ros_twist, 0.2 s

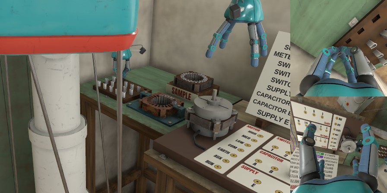R 419 -6 322, 0 0 -100, 0 100 0, 126, tips 0 -73 123, 72 0 123, 0 72 123, -72 0 123. L 294 638 40, 4 1 -100, 51 -86 1, 10, tips 0 12 123, 7 0 123, 0 -11 123, -10 0 124. Base. Camera -24 -689 534, 28 87 -40, 96 -28 6

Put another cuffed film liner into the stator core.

right_twist: {linear: {x: 0.000, y: 0.000, z: 0.000}, angular: {x: 0.00, y: 0.00, z: 0.00}}
right_gripper: {position: 0.126}
right_thumb: {thumb_x: 0.000, thumb_y: 0.000, thumb_z: 0.000}
right_index: {index_x: 0.000, index_y: 0.000, index_z: 0.000}
right_middle: {middle_x: 0.000, middle_y: 0.000, middle_z: 0.000}
right_ring: {ring_x: 0.000, ring_y: 0.000, ring_z: 0.000}
left_twist: {linear: {x: 0.002, y: 0.001, z: 0.023}, angular: {x: 0.00, y: 0.00, z: 0.00}}
left_gripper: {position: 0.000}
left_thumb: {thumb_x: 0.000, thumb_y: 0.000, thumb_z: 0.000}
left_index: {index_x: 0.000, index_y: 0.000, index_z: 0.000}
left_middle: {middle_x: 0.000, middle_y: 0.000, middle_z: 0.000}
left_ring: {ring_x: 0.000, ring_y: 0.000, ring_z: 0.000}
cmd_vel: {linear: {x: 0.000, y: 0.000}, angular: {z: 0.00}}
